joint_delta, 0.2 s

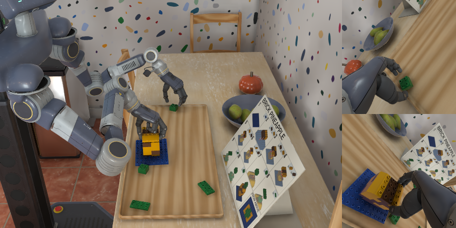R joints 17 61 -84 111 25 -107 72, 426 -28 847, 1 -16 -99, 100 5 0, 57, tips 15 11 125, 24 83 125, 7 83 125, -10 42 56, -22 42 51. L joints 61 37 -49 90 47 -80 -28, 518 321 790, 0 0 -100, -91 42 0, 51, tips 15 -14 124, 24 -79 125, 6 -79 125, -10 -40 66, -21 -39 60. Torso joints 494. Base. Camera 512 -1270 1734, 0 84 -54, 100 -1 -2

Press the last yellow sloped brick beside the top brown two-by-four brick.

R490503500491501493498485t503543488i498477496m499479494r500499501l500500500 L500500500500500500500499t501500500i500500500m500500500r500500500l500500500 B500500500
